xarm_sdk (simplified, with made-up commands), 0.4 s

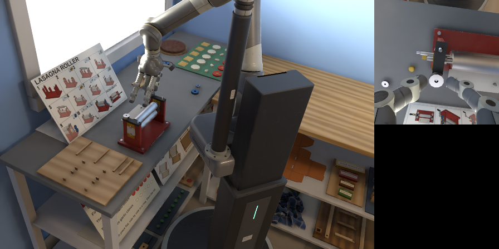R 415 239 1032, 1 -2 -100, -71 71 -2, 30, tips 0 -28 176, 30 125 157, 0 26 178, -30 125 157. Base. Camera -822 657 1870, 71 -35 -62, -38 -92 8
arm.set_servo_cartesian([415.3, 239.0, 1031.9, -178.8, -0.1, -135.1])
arm.set_gripper_position(168)
arm.move_thumb(0.0, -27.7, 175.8)
arm.move_index(30.3, 124.6, 157.1)
arm.move_middle(0.0, 25.8, 178.1)
arm.move_ring(-30.3, 124.5, 157.0)
base.move(0.0, 0.0, 0.0)

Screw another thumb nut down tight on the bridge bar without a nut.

arm.set_servo_cartesian([414.4, 237.8, 1031.4, -178.7, -0.1, -85.1])
arm.set_gripper_position(167)
arm.move_thumb(0.0, -28.2, 175.7)
arm.move_index(30.3, 123.8, 157.4)
arm.move_middle(0.0, 25.9, 178.1)
arm.move_ring(-30.3, 123.9, 157.8)
